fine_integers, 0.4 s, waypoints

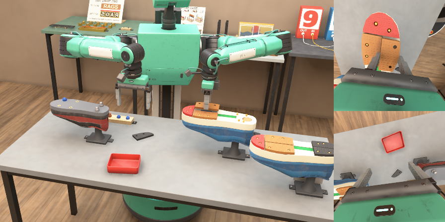R 652 -154 283, 1 0 -100, -24 -97 0, 110. L 522 162 223, -1 1 -100, -97 25 1, 53. Base. Camera 1942 -64 907, -89 3 -45, 2 100 2
65237,-15397,28298,31150,-3777,135,10972,52172,16171,22324,19268,-24809,-129,5287,0,0,0

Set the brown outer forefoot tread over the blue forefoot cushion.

65238,-15398,28296,31143,-3776,134,11000,52096,16163,21579,19277,-24804,-132,4720,8,2,-1
